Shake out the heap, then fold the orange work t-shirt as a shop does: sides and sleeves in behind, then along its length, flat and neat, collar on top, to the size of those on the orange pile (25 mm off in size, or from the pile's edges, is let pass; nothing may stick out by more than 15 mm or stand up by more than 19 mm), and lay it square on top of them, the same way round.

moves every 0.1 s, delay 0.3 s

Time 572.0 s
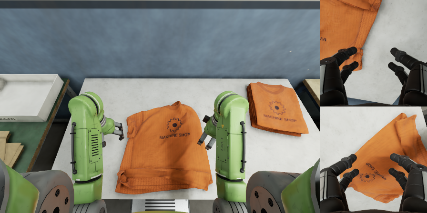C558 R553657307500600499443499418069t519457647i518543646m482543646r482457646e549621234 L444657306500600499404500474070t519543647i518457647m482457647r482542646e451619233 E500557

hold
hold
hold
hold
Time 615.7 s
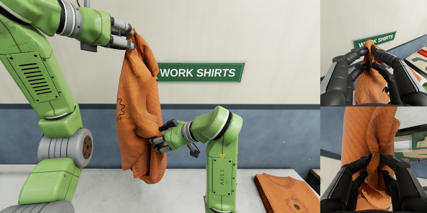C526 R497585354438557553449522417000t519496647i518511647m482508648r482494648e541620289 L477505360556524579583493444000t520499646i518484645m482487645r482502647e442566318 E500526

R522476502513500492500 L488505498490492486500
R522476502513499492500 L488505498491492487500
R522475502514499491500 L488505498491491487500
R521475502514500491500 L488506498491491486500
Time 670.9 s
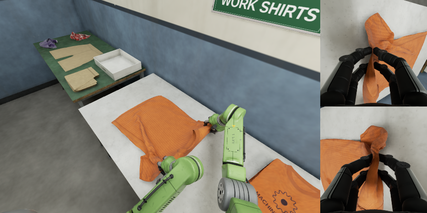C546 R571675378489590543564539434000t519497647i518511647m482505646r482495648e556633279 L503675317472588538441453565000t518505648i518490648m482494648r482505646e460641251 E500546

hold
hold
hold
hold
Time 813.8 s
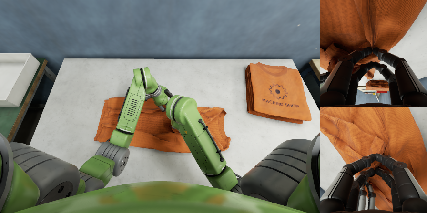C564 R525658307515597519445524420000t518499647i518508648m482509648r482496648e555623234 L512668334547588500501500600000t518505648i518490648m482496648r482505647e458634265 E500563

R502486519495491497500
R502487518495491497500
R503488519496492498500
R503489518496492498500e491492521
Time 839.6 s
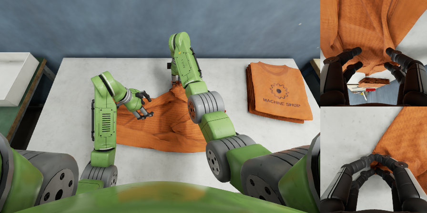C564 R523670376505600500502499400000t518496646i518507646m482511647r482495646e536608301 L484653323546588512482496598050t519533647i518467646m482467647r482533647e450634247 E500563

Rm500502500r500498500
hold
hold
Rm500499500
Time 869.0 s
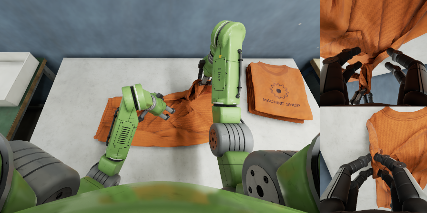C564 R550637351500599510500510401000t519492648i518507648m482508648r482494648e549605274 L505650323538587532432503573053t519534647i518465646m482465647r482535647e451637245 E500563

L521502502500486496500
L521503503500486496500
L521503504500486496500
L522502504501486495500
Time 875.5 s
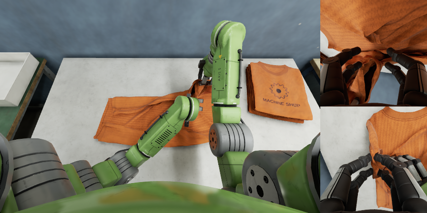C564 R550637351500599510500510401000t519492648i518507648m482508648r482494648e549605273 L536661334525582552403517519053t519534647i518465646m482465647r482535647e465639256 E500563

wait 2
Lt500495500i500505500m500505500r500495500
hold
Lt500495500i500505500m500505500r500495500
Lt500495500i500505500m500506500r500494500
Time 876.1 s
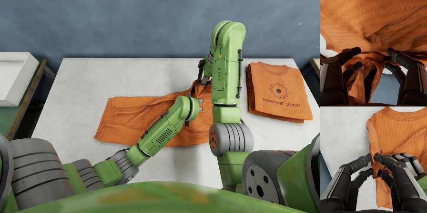C564 R550637351500599510500510401000t519492648i518507648m482508648r482494648e549605273 L536663335525582552403517519053t519534647i518465646m482465647r482535647e465639256 E500563

Lt500495500i500505500m500506500r500494500
Lt500495500i500505500m500506500r500494500
Lt500495500i500505500m500506500r500494500
Lt500495500i500505500m500506500r500494500
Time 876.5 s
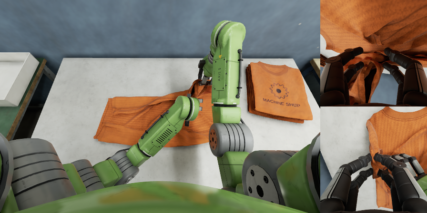C564 R550637351500599510500510401000t519492648i518507648m482508648r482494648e549605273 L536663335525582552403517519041t519528647i518471647m482471647r482529647e465639256 E500563

Lt500495500i500505500m500506500r500494500
Lt500495500i500505500m500506500r500494500
Lt500495500i500505500m500506500r500494500
Lt500495500i500505500m500506500r500494500
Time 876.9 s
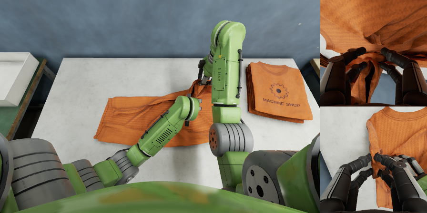C564 R550637351500599510500510401000t519492648i518507648m482508648r482494648e549605273 L536663335525582552403517519028t519521647i518477646m482479647r482521647e465639256 E500563

Lt500495500i500505500m500506500r500494500
Lt500495500i500505500m500506500r500494500
Lt500495500i500505500m500506500r500494500
Lt500495500i500505500m500506500r500494500
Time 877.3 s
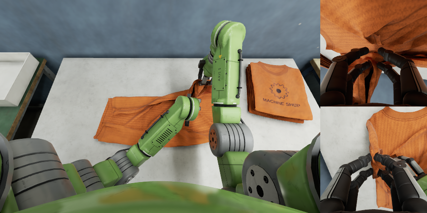C564 R550637351500599510500510401000t519492648i518507648m482508648r482494648e549605273 L536663335525582552403517519016t519515647i518483647m482486647r482514647e465639256 E500563

Lt500495500i500505500m500506499r500494499
Lt500495500i500505500m500507499r500494499
Lt500495500i500505500m500507499r500493499
Lt500494500i500506500
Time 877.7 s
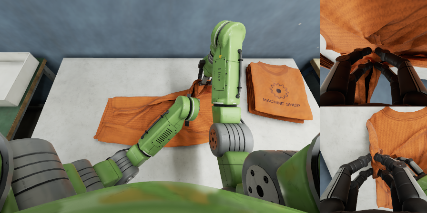C564 R550637351500599510500510401000t519492648i518507648m482508648r482494648e549605273 L536663335525582552403517519004t519509647i518489647m482493647r482508647e465639256 E500563

Li500507499
Li500508499
Lt500489494i500516492m500517492r500483492
Lt500478487i500531481m500532480r500468480
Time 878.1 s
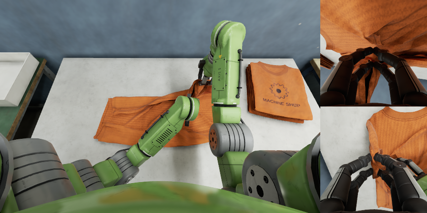C564 R550637351500599510500510401000t519492648i518507648m482508648r482494648e549605273 L536663335525582552403517519000t519504648i518492648m482494649r482506649e465639256 E500563

Lt500468477i500543466m500545465r500455465
Lt500466475i500546462m500547460r500453460
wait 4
R499500497501500500500 L497498499502506503500
R500501495501499499500 L493497499503512505500
R500501494502499499500 L491496499503514506500
R500501494502498499500 L492496499503514506500
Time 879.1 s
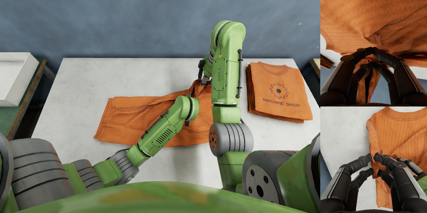C564 R550637351500599510500510401000t519492648i518507648m482508648r482494648e549605273 L536663335525582552403517519000t519502647i518493648m482496648r482504648e465639256 E500563

R500501494 L492496499503515506500
R501501494501499500500 L492497498503515506500
R501501494502499499500 L492497499503515506500
R501502494502498499500 L492497499503514506500
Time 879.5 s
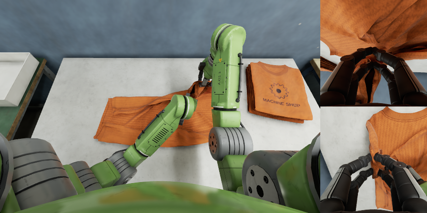C564 R550638349501599513502513401000t519492648i518507648m482508648r482494648e549607271 L534662335528582550408508537000t519502647i518493648m482496648r482504648e463639255 E500563

R500502494 L491497499503514506500
R500502494501498499500 L492496499503515506500
R500501494502498499500 L492496499503515506500
R501502493 L492497499502514506500
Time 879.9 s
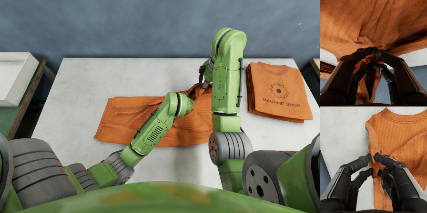C564 R551638347501599515504515401000t519492648i518507648m482508648r482494648e549609268 L531661334531582547418499557000t519502647i518493648m482496648r482504648e461639254 E500563

R501503493502499499500 L493499498503513506500
R501504492503498499500 L494499497504513505500t500503500i500502499m500500499r500500499
R501505490503497499500 L494499496504512505500t500504500m500499499r500501499
R501505490503497498500 L494499495504512505500i500501499m500499498r500501498
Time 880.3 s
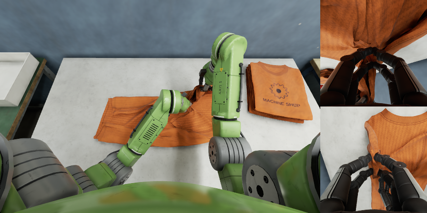C564 R551639345502599517506517402000t519492648i518507648m482508648r482494648e549610264 L528660334534583543432490572000t519502647i518493648m482496648r482504648e460639254 E500563

R501506490503498498500 L494500495504512505500t500497498i500506497m500505497r500495497
R500506490503498498500 L494500496504512505500t500495497i500507496m500507496r500493496
R500505490503498499500 L494500496503512505500t500492496i500512495m500511495r500489495
R501505490503498499500 L494500496503512504500t500497498i500506497m500506497r500494497
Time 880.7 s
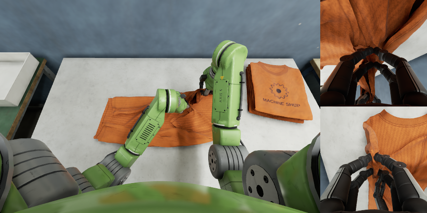C564 R552641342503598521510521403000t519492648i518507648m482508648r482494648e549614259 L525660333535584542447481583000t519507647i518493648m482493648r482507648e458639253 E500563

R501505490503498498500 L494499496504512504500m500505498r500495498
R501506490503498498500 L494499496504512505500
R501506490503498498500 L494500495504512505500i500505498
R501505490502498499500 L495501495504511505500
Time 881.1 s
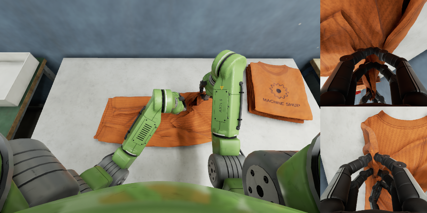C564 R552644338504597525513525404000t519492648i518507648m482508648r482494648e549617253 L523660332537584539464474590000t519506646i518494647m482494647r482506646e456639252 E500563

R500503494502498499500 L497500497502507503500r500495498
L499499499501503501500m500505498
Lr500496498
Lt500497499m500504498
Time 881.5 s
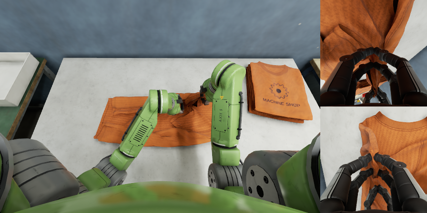C564 R553646334506595529517528405000t519492648i518507648m482508648r482494648e549620247 L521660330538584538482466592000t519506646i518494647m482494647r482506647e455639250 E500563

Li500504498
Lt500498498
R499498498
Lm500504498r500496498
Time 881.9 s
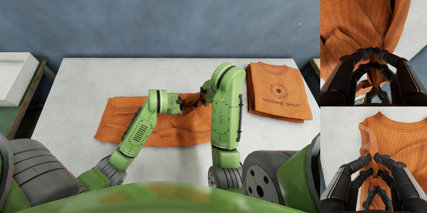C564 R553647334506595530518529406000t519492648i518507648m482508648r482494648e549621245 L521660330538585538485466593000t519506646i518494647m482494647r482506646e455639250 E500563

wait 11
Lr500497498
Lm500503498
R499498500499501501500 L500499498499497499500t500500499i500501499m500501499r500499499
R498496503498502501500 L502498498497492497500t500513501i500488501m500487501r500512501
R498494506497502501500 L505496498496487495500t500527501i500472501m500472501r500528501
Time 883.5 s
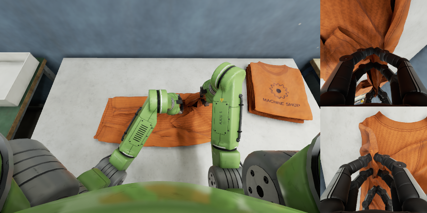C564 R553647334506595530518529406000t519492648i518507648m482508648r482494648e549620245 L521660330538585538485466593000t519507646i518494646m482494646r482507646e455639250 E500563

R498493508497502502500 L506496498496486494500t500530501i500468501m500469501r500531501
R499493508497503502500 L505496498496485494500t500519500i500478500
R499493507497503502500 L505496498495485494500i500490499m500490499r500510499
R498492506497503502500 L505495497495485494500t500501499m500497499r500503499
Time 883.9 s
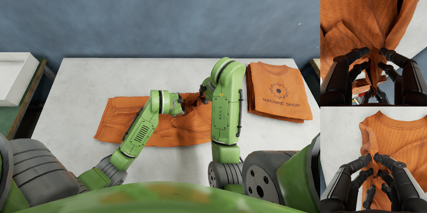C564 R552645336505596527515526405000t519492648i518507648m482508648r482494648e549619249 L522659330537584539471471591034t519527647i518477648m482476647r482524647e455639251 E500563

R498493506496502502500 L505495497496486494500t500499500
R498493507496502501500 L505496498496486494500i500501500m500501500r500499500
R498493507497503501500 L505497498495486494500i500501500
R498494506497503501500 L505497499496486494500
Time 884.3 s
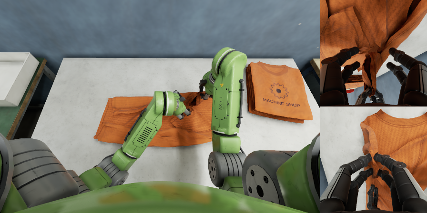C564 R551642339503597522510522403000t518492648i518507648m482508648r482494648e549616255 L524658329536584541450480584061t519539646i518461647m482461646r482539646e456639251 E500563

R498494506498502501500 L506498499497487495500t500499500
R498495505499502501500 L506498500497488495500i500501500m500501500r500499500
R498495505499501501500 L506499500497488495500
R499495505499501501500 L506500501498488495500
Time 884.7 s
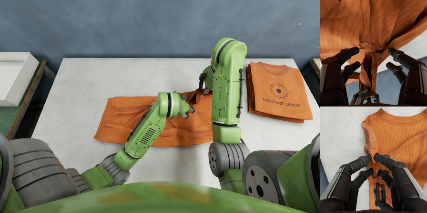C564 R551640342502599517506516402000t518492648i518507648m482508648r482494648e549612261 L527656329534583543432490573060t519538647i518462647m482462647r482538646e458639252 E500563

R499496505498502501500 L506500501498488495500
R499497505 L506500501498488494500
R498496505499502500500 L506500501498488494500
R498496504499502500500 L505499501498488495500
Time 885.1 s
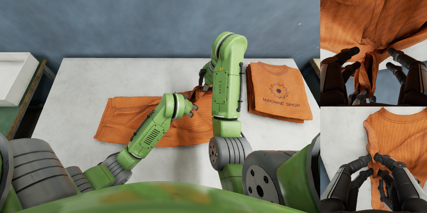C564 R550639344501599515504515401000t519492648i518507648m482508648r482494648e549610265 L529656330532583546420497560059t519537647i518463647m482463647r482537646e459639253 E500563

R498496504498501501500 L506499501497488495500
R498496505498501501500 L506500501497488495500
R499496505 L506500501498488495500
R499496504499502500500 L505499501499490496500
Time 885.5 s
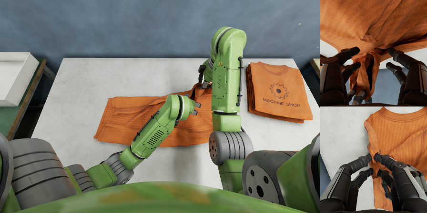C564 R550637347501599512501512401000t519492648i518507648m482508648r482494648e549608268 L532656330530582549411506545059t519537647i518463647m482463647r482537646e461639253 E500563

L502499500499494497500
hold
hold
hold
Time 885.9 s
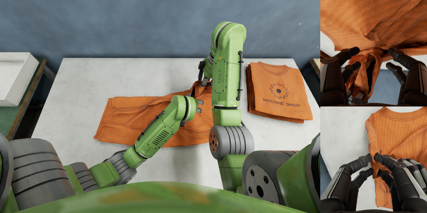C564 R549636349500599510499510401000t519492648i518507648m482508648r482494648e549605271 L534657331527582551406513530059t519537647i518463647m482463647r482537646e463638254 E500563

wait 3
R499499499
L500500500
L501503504
L503506507
L504507509
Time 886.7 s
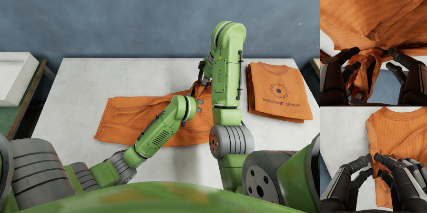C564 R549636349500599510499510401000t519492648i518507648m482508648r482494648e549605272 L534657331527582551405514529059t519537647i518463647m482463647r482537646e463638255 E500563

L504507510
L503507510
L503506508
L501504504
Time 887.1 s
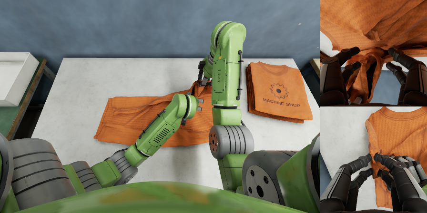C564 R549636349500599510499510401000t519492648i518507648m482508648r482494648e549605272 L535659334527582551405513530059t519537647i518463647m482463647r482537646e465638256 E500563

hold
hold
hold
Lt500499500i500501500m500501500r500499500
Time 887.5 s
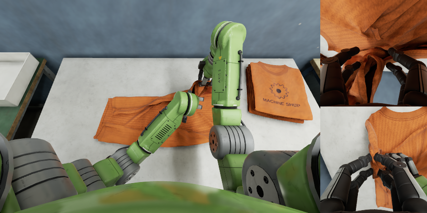C564 R549636349500599510499510401000t519492648i518507648m482508648r482494648e549605272 L537661338527582551405513529059t519537647i518463647m482463647r482537646e466638258 E500563

Lt500495500i500505500m500505500r500495500
hold
Lt500495500i500506500m500505500r500495500
Lt500495500i500506500m500505500r500495500
Lt500495500i500506500m500505500r500495500
Lt500495500i500506500m500505500r500495500
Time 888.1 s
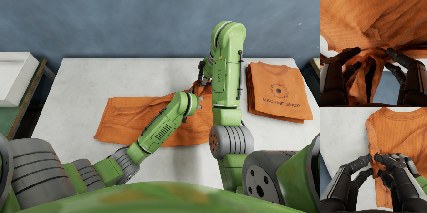C564 R549636349500599510499510401000t519492648i518507648m482508648r482494648e549605272 L537661338527582551405514529052t519534647i518466647m482466647r482534646e466638258 E500563

Lt500495500i500506500m500505500r500495500
Lt500495500i500506500m500505500r500495500
Lt500495500i500506500m500505500r500495500
Lt500495500i500506500m500505500r500495500
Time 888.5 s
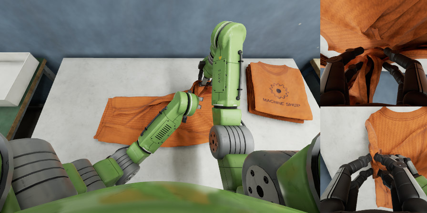C564 R549636349500599510499510401000t519492648i518507648m482508648r482494648e549605272 L537661338527582551405514529039t519528647i518473647m482472647r482528647e466638258 E500563

Lt500495500i500506499m500505500r500495500
Lt500495500i500506499m500505500r500495500
Lt500495500i500506500m500505500r500495500
Lt500495500m500505500r500495500
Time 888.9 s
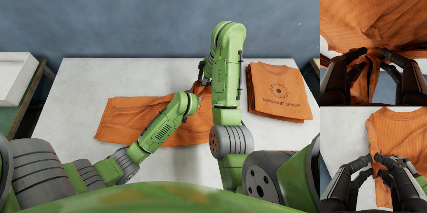C564 R549636349500599510499510401000t519492648i518507648m482508648r482494648e549605272 L537661338527582551405514529025t519521647i518480647m482478647r482523647e466638258 E500563

Lt500495500i500505500m500505500r500495500
Lt500495500i500506500m500505500r500495500
Lt500495500i500506500m500505500r500495500
Lt500495500i500505500m500505500r500495500
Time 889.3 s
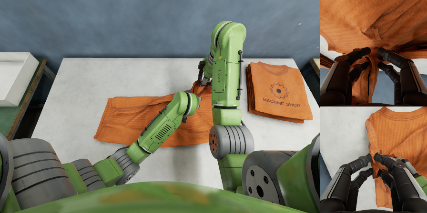C564 R549636349500599510499510401000t519492648i518507648m482508648r482494648e549605272 L537661338527582551405514529012t519514647i518487647m482483647r482517647e466638258 E500563

Lt500495500i500506500m500505500r500495500
Lt500495500i500506500m500505500r500495500
Lt500494500i500507500m500506500r500494500
Lt500493499i500506498m500506499r500494499
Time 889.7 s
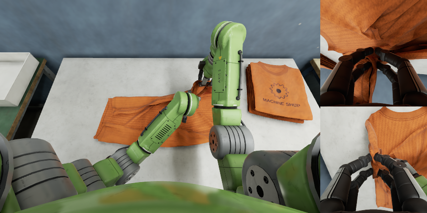C564 R549636349500599510499510401000t519492648i518507648m482508648r482494648e549605272 L537661338527582551405514529000t519508647i518493647m482489647r482511647e466638258 E500563

Li500506498m500508499r500493499
Li500508497m500506498r500494498
Lt499486493i500522489m500519491r500481491
Lt499475485i500537476m500534478r500465478
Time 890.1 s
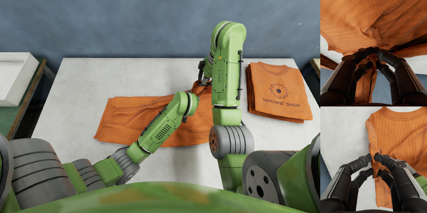C564 R549636349500599510499510401000t519492648i518507648m482508648r482494648e549605272 L537661338527582551405514529000t519505649i518493649m482492648r482509648e466638258 E500563

Lt500465475i500548460m500546463r500453463
Lt500465475i500548459m500546462r500453462
Lm500546462r500453462
Lt500467476
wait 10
R500500497501499500500 L497498499501506503500
R500501496501498500500 L494497498503512505500
R500502495502498499500 L493496497504514506500
R500501495502498499500 L492496497503514506500
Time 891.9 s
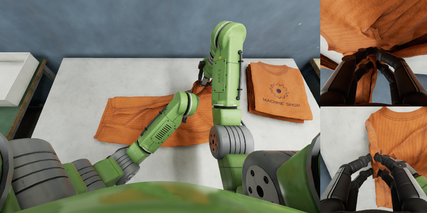C564 R549636349500599510499510401000t519492648i518507648m482508648r482494648e549605272 L537661337528582551406513530000t519503647i518494649m482493648r482508648e466638258 E500563

R500501494501498499500 L492496498503514506500
R500501495501498499500 L493496498503514506500
R500501495502498499500 L493497498503514506500
R501501495 L493496498503513506500
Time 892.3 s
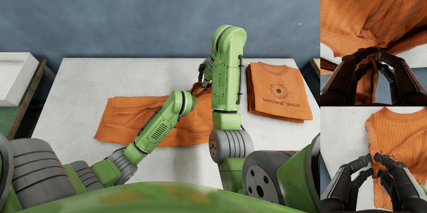C564 R550637347501599513502513401000t519492648i518507648m482508648r482494648e549607269 L534660337531582548413504549000t519503647i518494649m482493648r482508648e464638257 E500563

R501501495502498500500 L493496498504513506500
R500502494 L493496498504514507500
R500502494501498499500 L492497497503514507500
R500503493502498499500 L493497497503514506500
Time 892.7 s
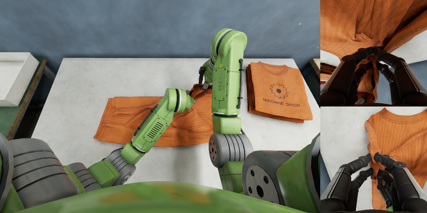C564 R550638345501599515505514401000t519492648i518507648m482508648r482494648e549608267 L531659336533583546424494565000t519503647i518494649m482493648r482508648e462638256 E500563

R501505492503497498500 L493499496504514506500
R501506489504496498500 L493500495505513506500
R500507488504496497500 L494500493505513506500
R500508487504496497500 L494500492505514506500
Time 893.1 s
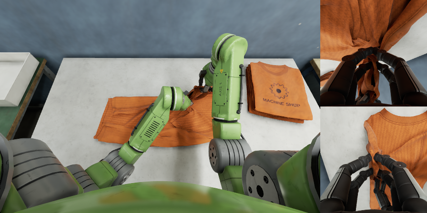C564 R551639343501598517508517402000t519492648i518507648m482508648r482494648e549610263 L529658335534584543440484579000t519503647i518494649m482493648r482508648e461638256 E500563

R501508487504496497500 L494501493505514506500
R501508487504496497500 L494502493505513506500
R501508488504496497500 L494502493505513505500
R501508488505496497500 L493502493505514505500
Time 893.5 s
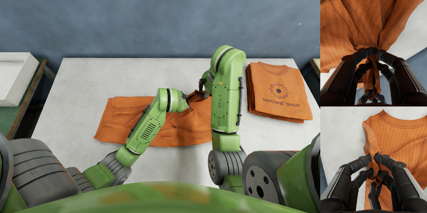C564 R551642339504597523515523404000t519492648i518507648m482508648r482494648e548615256 L526658333535584542459473587000t519503647i518494649m482493648r482508648e459638254 E500563

R500508487505496498500 L494501493505514506500
R500509487504496497500 L495502493505513506500
R501511487504496496500 L496503493506511506500
R501513488504496495500 L496505493506509507500
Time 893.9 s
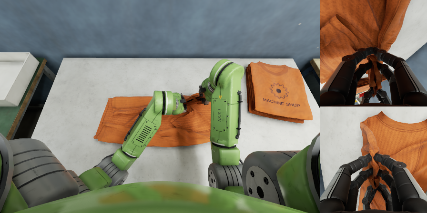C564 R552646334507595530521528406000t518492648i518507648m482508647r482494648e548619247 L524659330537583541479464591000t519503647i518494649m482493648r482508648e456639251 E500563

R500514488504496494500 L498506493506509507500
R500514488505496494500 L499505493507509506500
R500514488505496494500 L498506493507509506500
R500514488504496494500 L498506493507508506500
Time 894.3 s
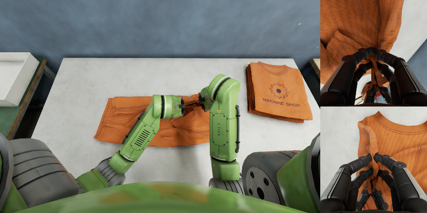C564 R552651330510593536528532410000t519492648i518507648m482508647r482494648e549623238 L522661328535584542497456590000t519503647i518494649m482493648r482508648e454639248 E500563

R500514488504496494500 L498506493507508507500
R500515488504496495500 L498507493507509507500
R500515489504496494500 L499506493507509506500
R500514490504496494500 L498506494506508506500
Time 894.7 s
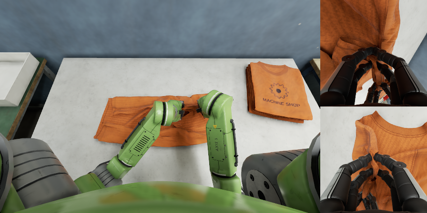C564 R552657325516589542537535414000t519492648i518507648m482508647r482494648e550625227 L522663326533582546512448584000t519503647i518494649m482493648r482508648e452639245 E500563

R500509493e505504486 L498503496504505504500e496499497
L499501498e498497498
R500500500501500500500 Le499498499
hold
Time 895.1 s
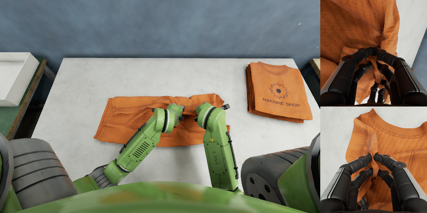C564 R553663321520585548544536418000t518492648i518507648m482508647r482494648e553626218 L521666323531581550527442577000t519503647i518494649m482493648r482508648e449640243 E500563

hold
hold
hold
hold
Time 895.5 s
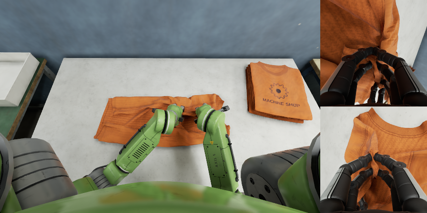C564 R553663321520585549544537418000t518492648i518507648m482508647r482494648e554627216 L521666323531581550528442577000t519503647i518494649m482493648r482508648e448639242 E500563

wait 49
R500506499504500497500 L499504500503500500500
R500513498508499494500 L499508500507501500500
R500517497510498492500 L499510499509501500500
R500515497509498492500 L499508498509501500500
R500510498506499495500 L499505499
